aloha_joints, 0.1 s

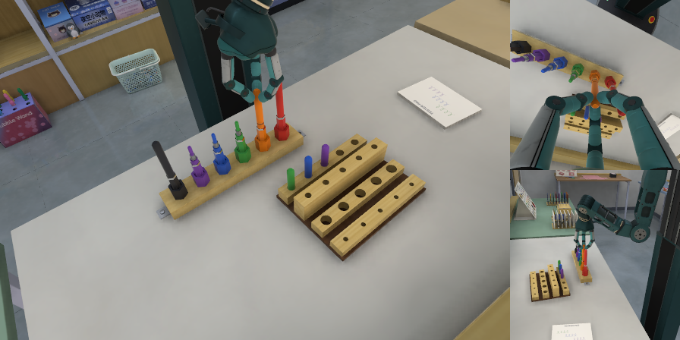R joints 17 -1 123 -43 -110 -116, 323 -149 169, 1 0 -100, 19 98 0, 9, tips 0 -12 152, 11 6 152, -12 7 151. Torso joints 817. Camera 746 -411 546, -56 31 -77, 59 80 -11
[0.302, -0.023, 2.155, -0.747, -1.921, -2.024, 0.06, 0.000, -0.012, 0.152, 0.011, 0.006, 0.152, -0.012, 0.007, 0.151, 0.817]

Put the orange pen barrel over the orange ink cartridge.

[0.301, -0.003, 2.142, -0.771, -1.962, -1.997, 0.06, 0.000, -0.013, 0.152, 0.012, 0.006, 0.152, -0.013, 0.007, 0.152, 0.817]
